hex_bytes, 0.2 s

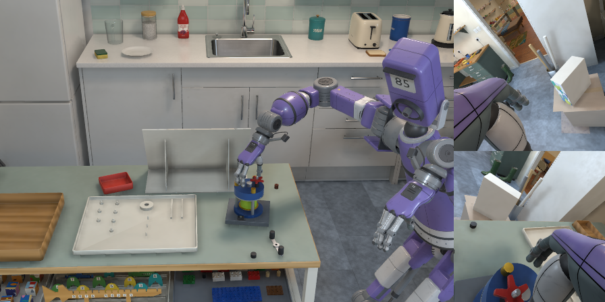R 101 1006 1689, 0 100 0, -73 0 -68, 73, tips 15 2 124, 23 91 125, 6 91 125, -10 40 66. L 413 772 1051, 0 100 0, 83 0 56, 96, tips 15 12 123, 21 -106 124, 4 -106 125, -13 -107 122. Base. Camera 1169, 1 47 88, 100 -2 0

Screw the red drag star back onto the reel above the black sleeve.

8687EE7FE8008008003C7800800800800800800800800800800800800800800800800800800000800800800800800800800800800800800800800800800
